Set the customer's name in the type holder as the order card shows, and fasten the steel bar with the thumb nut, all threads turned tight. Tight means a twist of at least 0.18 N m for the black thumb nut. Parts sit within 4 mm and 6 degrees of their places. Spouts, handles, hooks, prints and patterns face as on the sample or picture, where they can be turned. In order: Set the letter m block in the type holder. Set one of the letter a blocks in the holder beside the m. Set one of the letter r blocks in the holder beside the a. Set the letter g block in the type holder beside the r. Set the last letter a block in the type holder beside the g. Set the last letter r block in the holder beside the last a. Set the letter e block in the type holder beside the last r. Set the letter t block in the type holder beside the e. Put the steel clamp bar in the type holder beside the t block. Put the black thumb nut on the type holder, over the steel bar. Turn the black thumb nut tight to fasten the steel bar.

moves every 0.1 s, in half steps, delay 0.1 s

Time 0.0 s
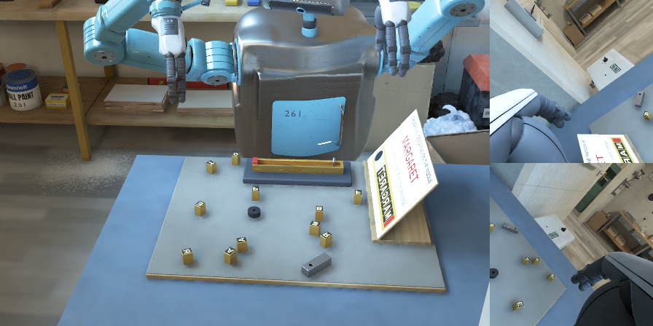C532 R464632545500600500508500400096t515488623i521606624m504606625e415629601 L567614532500600500492500600096t515512623i521394624m504394625e618602592

hold
R500502500 L500502500
Re498494505 Le504494500
R499502498e495488510 L499502498e508488503
Re492482514 Le510482505
R500502500e491482514 Le512480504
Re491480516 Le513478506
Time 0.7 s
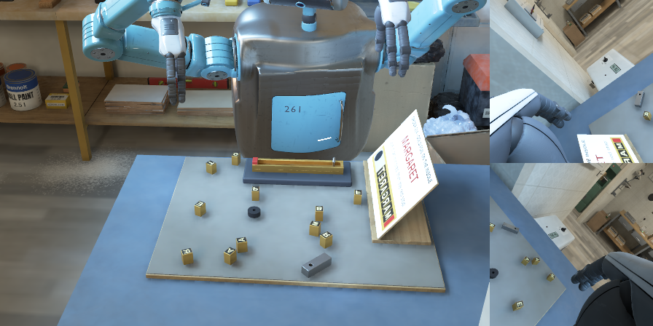C532 R464632544500600500508500400096t515488623i521606624m504606625e413625604 L567614532500600500492500600096t515512623i521394624m504394625e620599593

Re493480516 L500500500e510480505
R500500500e495484510 Le508484503
R500498500e497490508 L502498499
L500500500
L500500500
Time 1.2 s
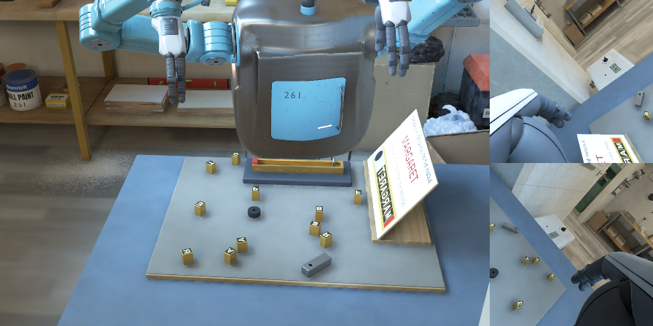C532 R464632545500600500508500400096t515488623i521606624m504606625e412622607 L567614532500600500492500600096t515512623i521394624m504394625e621595593

hold
hold
hold
R500500500i499500500m500490500
Ri497500500m500466493
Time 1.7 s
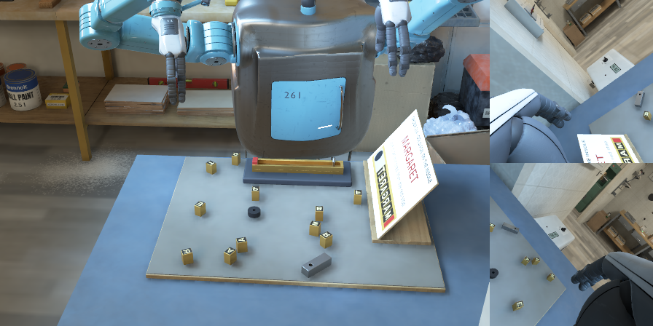C532 R464632544500600500508500400096t515488623i521606624m504601625e412622607 L567614532500600500492500600096t515512623i521394624m504394625e621595593

Ri495500500m501445471
Ri495500500m502450457
Rm502471460
hold
hold
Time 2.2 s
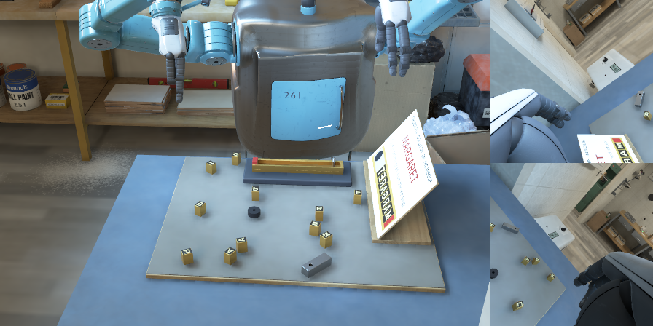C532 R464632545500600500508500400071t515488623i515605624m506544579e412622607 L567614532500600500492500600096t515512623i521394624m504394625e621595593

Rm500500495
Rm500500496
hold
hold
R512500493500494500500t500505502i500489502 L509500490
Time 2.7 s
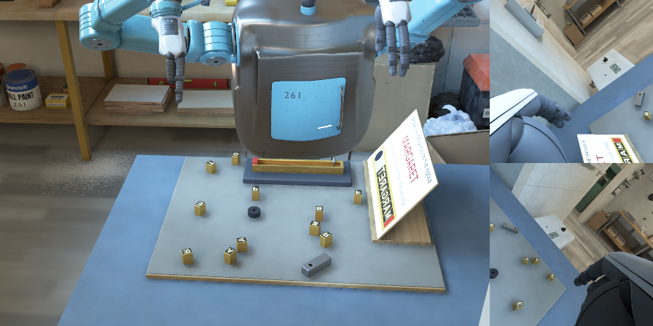C532 R464632545500600500508500400072t515488623i515605624m506544574e412622607 L567614532500600500492500600096t515512623i521394624m504394625e621595593

R528502483500488500500t500511502i500484502 L524500478
R553512466500476500500t500511501i500484501 L547502456
R576524453500466500500t500512500i500489500 L564502438
R594546439500456500500t500510500i500489500 L569500434
R605564433500452500500t500511500i500488500 L564500438
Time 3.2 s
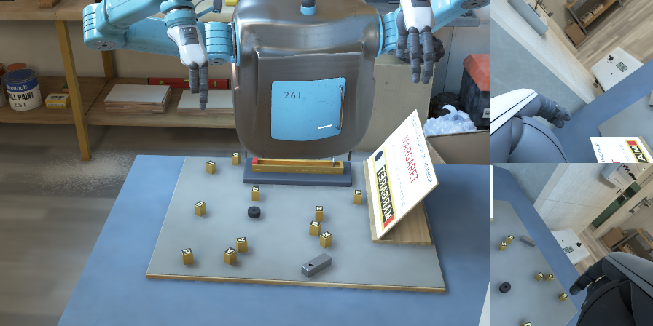C532 R483639533500600500537501407044t515504625i515583626m506544574e418620597 L581614518500600500492500600096t515512623i521394624m504394625e623599591

R608580432499450498500t500512500i500489500e551508428 L545500456
R608588432499450498500t500510500i500488500 L527502475
R608590432499450498500t500510500i500495500
R608590430499448498500t500509500i500495500 L503500497
R608590430497448499500t500505500i500499500
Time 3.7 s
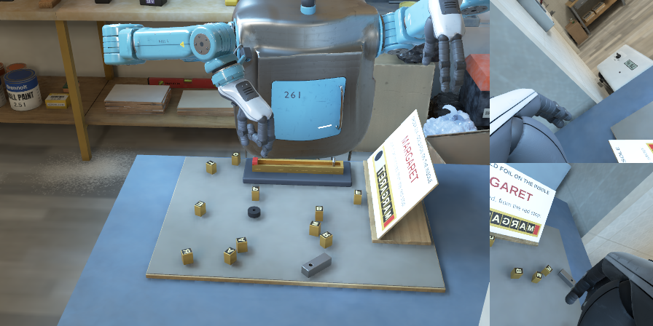C532 R511662514500600501575501434023t515519625i515571626m506543574e436625576 L586614513500600500492500600096t515512623i521394624m504394625e623601589

R607590432497452499500t501507498i501488497m500500499e601548430
R593584442497458499500t500501500i500499500m500500501e598548444
R574572454497466499500t500503499i500497499m500500501e592546455
R548552468499478498500t501513497i501490497m500500498e565536474
R526532483499488498500t499501500i499502500m500500499
